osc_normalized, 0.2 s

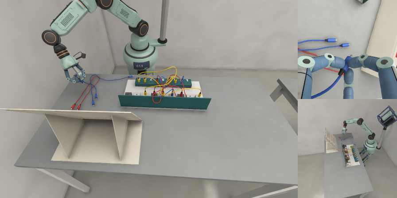R 455 -372 152, 36 35 -86, 91 -34 24, 10, tips 0 -14 132, 9 5 135, -12 10 133. Base. Camera 1130 -36 688, -67 6 -74, 11 99 -2

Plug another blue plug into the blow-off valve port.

[0.147, -0.256, -0.014, -0.013, 0.000, -0.228, 1.00, 0.000, 0.000, 0.000, 0.000, 0.000, 0.000, 0.000, 0.000, 0.000, 0.000, 0.000, 0.000]
